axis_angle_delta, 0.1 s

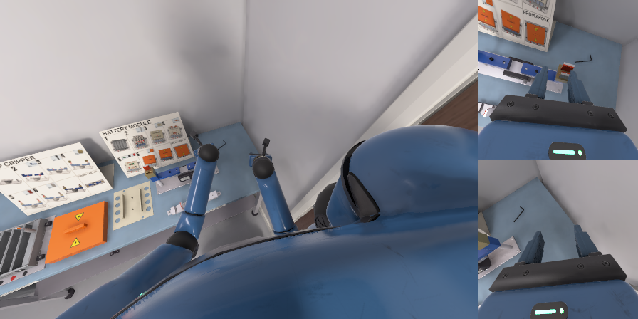R 472 -300 241, 66 -33 -67, -45 -89 0, 60. L 612 -59 240, 68 4 -73, 8 -100 3, 40. Base. Camera 95 -30 887, 51 -22 -83, -41 -91 0

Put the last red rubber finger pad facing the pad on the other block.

right position: 0.0 0.1 0.0
left position: -2.9 4.0 -1.3; rotation: -0.14 0.38 0.92 15.7
base: 0.0 0.0 0.0
